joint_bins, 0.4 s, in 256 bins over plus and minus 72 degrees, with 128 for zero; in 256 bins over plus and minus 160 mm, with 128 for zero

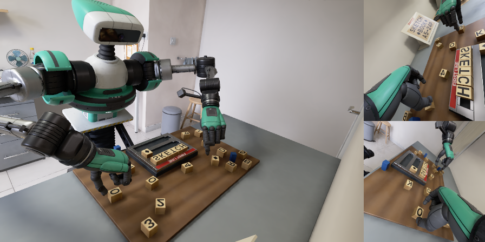R joints 102 64 -86 91 125 -70 -60, 535 -225 53, 1 9 -100, 14 99 9, 23, tips 15 21 125, 15 74 126, 7 44 74, -10 40 66, -21 39 60. L joints 119 48 -103 104 86 -43 12, 589 80 80, 17 -3 -99, -67 73 -14, 23, tips 15 -21 124, 15 -74 126, 6 -43 74, -10 -41 66, -21 -39 60. Torso joints 170. Base. Camera 910 -423 429, -60 68 -41, 71 69 10

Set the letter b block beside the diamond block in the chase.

128 128 128 128 128 128 128 61 128 128 128 128 128 128 128 128 128 128 128 128 128 128 128 103 121 158 81 170 103 28 60 128 128 128 128 128 128 128 128 128 128 128 128 128 128 128 129 128 128 128
